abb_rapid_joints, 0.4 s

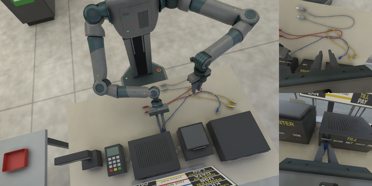R joints 51 15 -78 92 -1 -77 78, 740 -2 897, 82 0 -58, 0 -100 0, 16. L joints 83 52 -89 119 73 -83 -95, 571 261 1013, 20 -1 -98, -28 96 -6, 26. Torso joints 804. Base. Camera 952 -88 2010, -42 0 -91, 22 97 -10
T_ROB_R: MoveAbsJ [51.0,14.5,-77.9,92.0,-0.7,-77.3,78.5], vmax, fine, tool0;
T_ROB_R: g_MoveTo 16.0;
T_ROB_L: MoveAbsJ [83.0,52.3,-89.4,119.4,73.2,-83.1,-95.1], vmax, fine, tool0;
T_ROB_L: g_MoveTo 26.4;
Set_torso [803.6];
Set_base [0.0,0.0,0.0];

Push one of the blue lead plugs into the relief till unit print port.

T_ROB_R: MoveAbsJ [51.4,14.1,-77.7,90.0,-0.7,-75.7,78.2], vmax, fine, tool0;
T_ROB_R: g_MoveTo 0.0;
T_ROB_L: MoveAbsJ [83.0,52.2,-89.4,119.1,73.2,-83.0,-95.3], vmax, fine, tool0;
Set_base [0.2,0.0,0.0];
